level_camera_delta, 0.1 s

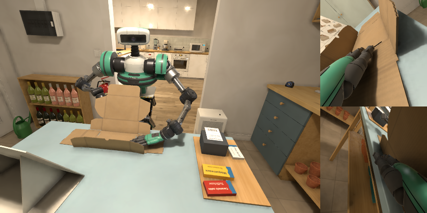R -291 523 880, 14 98 -14, 83 -20 -53, 29, tips 56 104 75, 27 143 97, 4 153 102, -18 145 98, -38 121 87. L -53 583 651, -27 96 -5, 96 28 5, 31, tips 56 -104 74, 27 -145 95, 4 -156 99, -18 -146 97, -40 -123 85. Base. Camera 1341, 2 43 90, 100 -4 0

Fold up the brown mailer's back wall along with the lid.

R521490473497515513499t500500500m500499500r500500500l498502497 L505522503504500488485t500500500i500514514m500518518r501510511l500500500 B500500500
